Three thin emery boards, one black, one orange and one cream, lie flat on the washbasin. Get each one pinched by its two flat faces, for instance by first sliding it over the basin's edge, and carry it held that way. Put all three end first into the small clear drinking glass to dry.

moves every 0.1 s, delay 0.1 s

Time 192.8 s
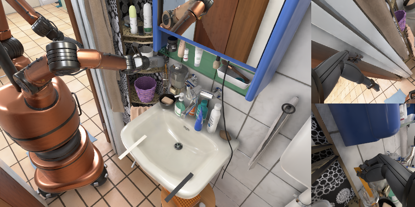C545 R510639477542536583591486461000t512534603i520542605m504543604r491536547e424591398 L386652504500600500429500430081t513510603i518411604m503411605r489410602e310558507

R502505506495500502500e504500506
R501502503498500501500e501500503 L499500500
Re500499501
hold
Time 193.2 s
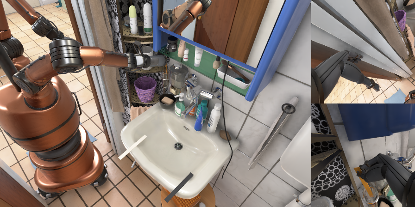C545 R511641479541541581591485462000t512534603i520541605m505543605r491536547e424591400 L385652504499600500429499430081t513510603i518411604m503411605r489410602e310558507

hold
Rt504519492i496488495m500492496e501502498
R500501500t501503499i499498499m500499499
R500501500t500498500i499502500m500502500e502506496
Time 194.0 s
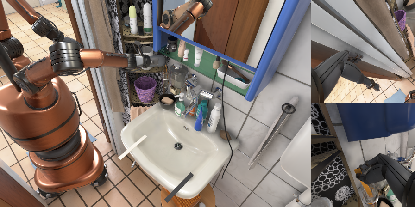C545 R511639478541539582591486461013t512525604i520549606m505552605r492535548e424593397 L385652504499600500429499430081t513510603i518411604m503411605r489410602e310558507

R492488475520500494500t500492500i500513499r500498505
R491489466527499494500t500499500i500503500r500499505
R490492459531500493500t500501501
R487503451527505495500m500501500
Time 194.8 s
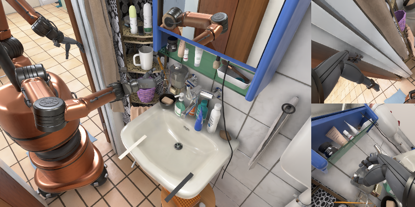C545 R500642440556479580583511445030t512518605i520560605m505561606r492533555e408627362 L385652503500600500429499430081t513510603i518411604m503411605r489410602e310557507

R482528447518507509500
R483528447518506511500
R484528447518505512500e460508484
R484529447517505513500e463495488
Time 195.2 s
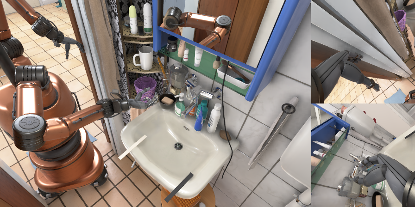C545 R494654416568470567573539444030t512518605i520560605m505561606r492533556e390636353 L385652503499600500429499430081t513510603i518411604m503411605r489410602e310557507

R485530448517505514500e465497491
R487532447517506515500e465501492
R488531447516506516500
R489531448516507516500
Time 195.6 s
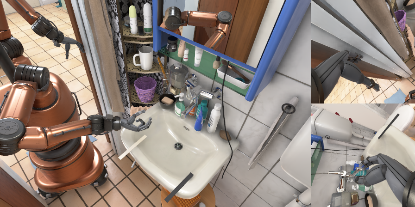C545 R488668393579471553557566452030t512518605i520560605m505561606r492533556e375635349 L385652503500600500429500430081t513510603i518411604m503411605r489410602e310557507

R490532448516508517500
R492533449515509517500
R495534450514510517500
R498535451514512517500
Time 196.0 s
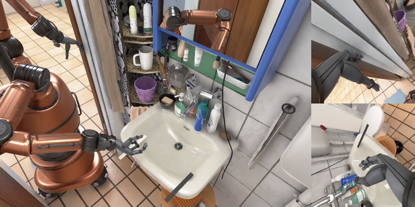C545 R486683370591482536532588464030t512518605i520560605m505561606r492533556e369634349 L385652503500600500429499430081t513510603i518411604m503411605r489410602e310557507

R501536452514514516500
R506537454514518514500
R511538456514522513500
R519538461514526509500
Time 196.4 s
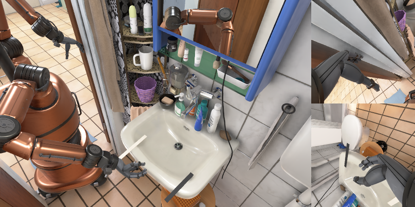C545 R488700349600498509504598480030t512518605i520560605m505561606r492533556e380631350 L385652503500600500429500430081t513510603i518411604m503411605r489410602e310557507

R525536467513528505500e550511513
R526531478511527501500e544518513
R525522487508523498500e534523513
R518515494505517497500e521521510
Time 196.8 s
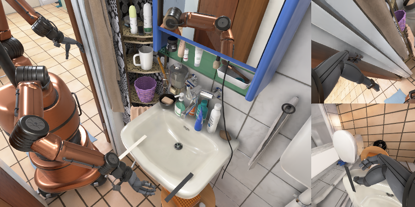C545 R499713337596501471498600497030t512518605i520560605m505561606r492533556e397639355 L385652503500600500429500430081t513510603i518411604m503411605r489410602e310558507

R512511498503512497500e516517508
R507505500e509508505
R502501500500502499500
hold
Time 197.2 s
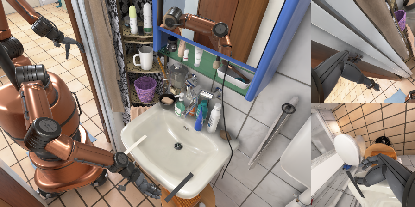C545 R503716336592500461501600500030t512518605i520560605m505561606r492533556e401644358 L385652503499600500429499430081t513510603i518411604m503411605r489410602e310557507

hold
R503499499t500506500i500495500m500494500
R506498497
R509498495t500506500i500495500m500494500
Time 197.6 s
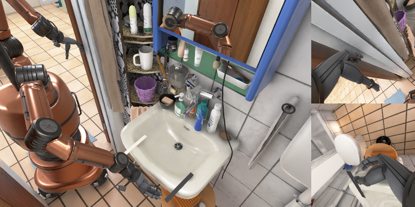C545 R504716335592499461501600500022t512522605i520557605m505557606r492533556e402644358 L385652503499600500429499430081t513510603i518411604m503411605r489410602e310557507

R512498494500501500500t500505500i500495500m500494500
R514499494t500505500i500495500m500494500
R513499494t500505500i500495500m500494500
R510500495t500505500i500495500m500494500
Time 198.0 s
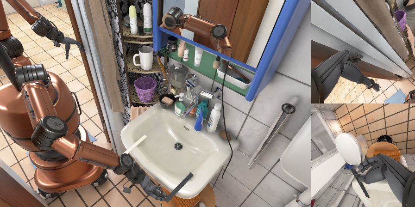C545 R509715333592499460501600500010t513528605i520551605m505550606r492533556e407645361 L385652503499600500429499430081t513510603i518411604m503411605r489410602e310557507

R508500497t500506500i500495500m500494500
R505500498t500506500i499495500m500494500
R503499499t500506500i499494500
R501499499t500503499m500498499
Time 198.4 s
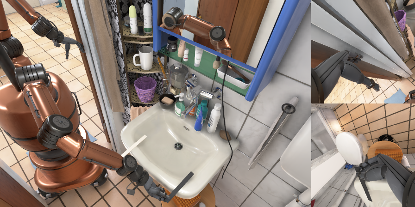C545 R512715332592499460501600500000t513533605i520546606m505544606r492533556e409645363 L385652503499600500429499430081t513510603i518411604m503411605r489410602e310557507

Rt501514494i499494497m499493495r500501499
Rt503526486i497490494m499487491r500500497
Rt505534479i496486491m498483489
Rt505532481m499484490r500500498
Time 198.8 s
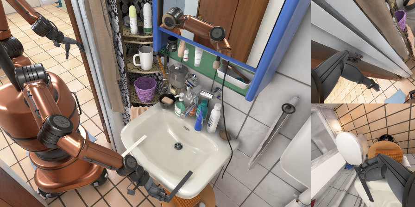C545 R512715332592499460501600500000t513536604i520545605m504543605r492534553e410645363 L385652503499600500429499430081t513510603i518411604m503411605r489410602e310557507

Rr500500498
R500499500i494486494r500500498
R500496500i493487494r500500498
R498489501499499501500
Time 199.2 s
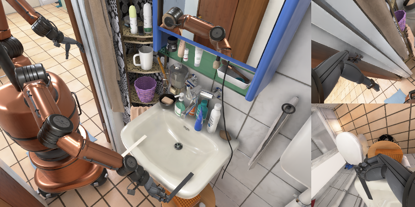C545 R512715332592499460501600500000t513535604i523544605m506544605r492534551e410645363 L385652503499600500429499430081t513510603i518411604m503411605r489410602e310557507

R491473507492493500500r500500498
R485458515484488499500
R482451524481485496500e468469483
R483450532481484493500m498483489r500501498
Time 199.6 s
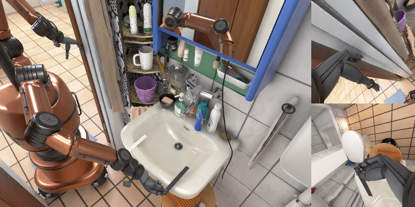C545 R507699338596491475504598482000t513535604i523543604m506544605r492534549e400633357 L385652503499600500429499430081t513510603i518411604m503411605r489410602e310557507

R486453538482485490500
R488455542483486488500
R490457544485487487500e480494494
R491459546486488486500i493487493r500501499e486498496
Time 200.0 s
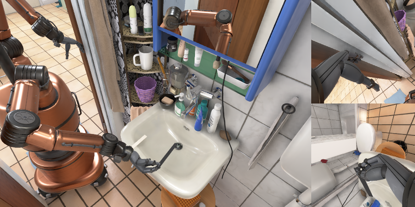C545 R501679356596473500525588461000t513535604i523543604m505544605r492535548e389628353 L385652503499600500429499430081t513510603i518411604m503411605r489410602e310557507

R493462548486489484500e491501497
R494462550486489483500
R496465550486490483500
R497465552486491483500
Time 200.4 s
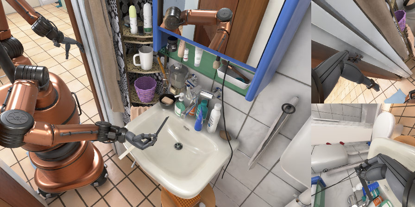C545 R498662378586453522551570450000t513536604i520544605m505544605r491536547e387629352 L385652503499600500429499430081t513510603i518411604m503411605r489410602e310558507

R498467553486491482500e515509504
R499468553486491482500e519508506
R500470553486492482500e523508508
R501470554486492481500e526508510
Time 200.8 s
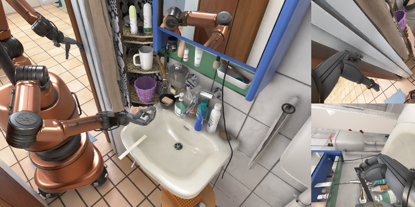C545 R496647402567440543573542445000t513536604i519544605m505544605r491536547e395632355 L385652503499600500429499430081t513510603i518411604m503411605r489410602e310558507

R502471555485492481500e529506513
R503473554484492481500e531502516
R504477548485493483500
R504481539488494486500
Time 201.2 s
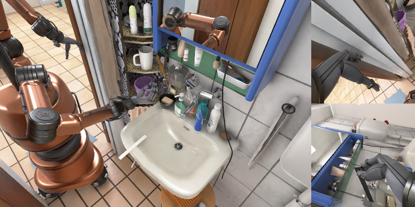C545 R496635425544436563586508449000t513536604i519544605m505544605r491536547e407633361 L385652503500600500429500430081t513510603i518411604m503411605r489410602e310557507

R504486528491495490500
R503491519493496493500
R502496510496498496500
hold
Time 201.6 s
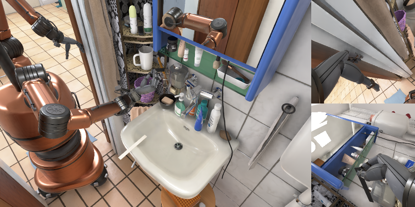C545 R497631435533439572588493454000t513536604i519544605m505544605r491536547e413633365 L385652503499600500429499430081t513510603i518411604m503411605r489410602e310557507

hold
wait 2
R502501506499499501500
R505502512497499503500
R508503519495499505500
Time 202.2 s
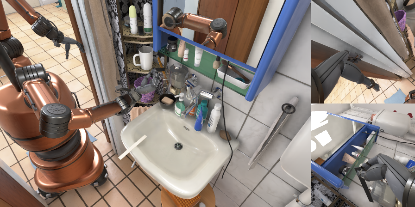C545 R498632437533440573589493455000t513536604i519544605m505544605r491536547e414632366 L385652503500600500429500430081t513510603i518411604m503411605r489410602e310557507

R510504524493499506500
R510502527488500506500e512482512
R510498527484501506500e510471513
R508495526482501506500e508466515
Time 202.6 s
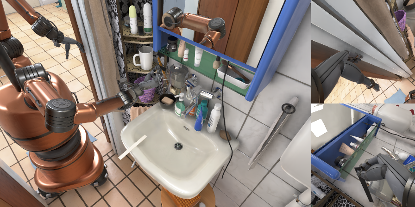C545 R502633447537454581589494456000t513536604i519545605m505544605r491536547e419625371 L385652503499600500429499430081t513510603i518411604m503411605r489410602e310557507

R507495524482502505500e506465516
R506495522482502505500
R506495521481501506500
R506497520481501506500
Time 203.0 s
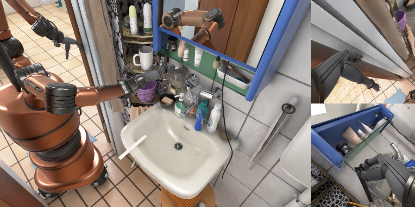C545 R505632458541480589589489456000t513536604i519545605m505544605r491536547e420610378 L385652503499600500429499430081t513510603i518411604m503411605r489410602e310558507

R506500521482501505500
R505504521482502504500
R504507522481502504500
R504509522481501504500
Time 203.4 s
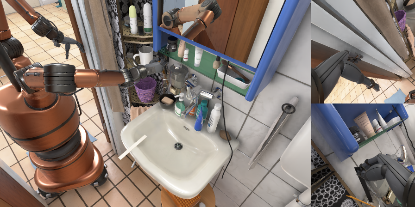C545 R508634467544508590589483458000t513536604i519545605m505544605r491536547e422598388 L385652503499600500429500430081t513510603i518411604m503411605r489410602e310558507

R505511521482501504500
R506511519484500504500t504530483i497484492r500501500e506490521
R505510516487500504500e506496514
R503507511490500503500e505499510
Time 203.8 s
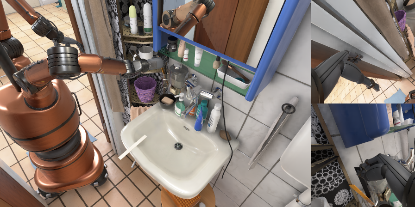C545 R510640476543533584590478463000t513536604i518545605m505543605r491536547e425594397 L385652504500600500429500430081t513510603i518411604m503411605r489410602e310558507

R501505508493500502500e503499507
R501502504
hold
R500500500
